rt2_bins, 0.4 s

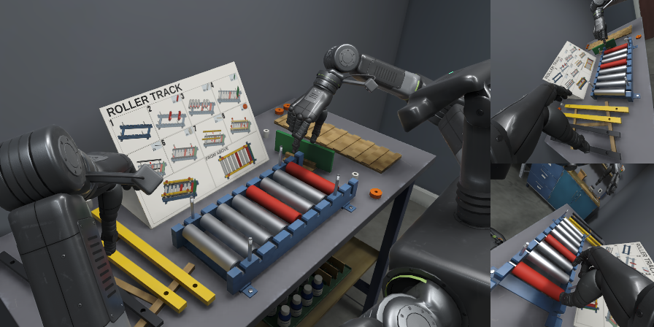R 507 -149 147, 6 9 -99, -3 100 9, 40, tips 15 10 124, 15 86 125, 6 43 75, -9 40 66, -21 39 60. L 447 393 284, 11 -13 -99, -63 76 -17, 96, tips 15 12 123, 21 -106 124, 4 -106 125, -13 -107 122, -28 -104 102. Base. Camera 1 607 693, 57 -60 -56, -72 -70 2

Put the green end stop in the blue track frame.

0 168 70 115 117 99 140 213 128 136 128 128 116 128 128 128 128 128 128 128 128 128 128 128 128 128 128 128 128 0 128 128 128 128 128 128 128 128 128 128 128 128 128 128 128 128 128 128
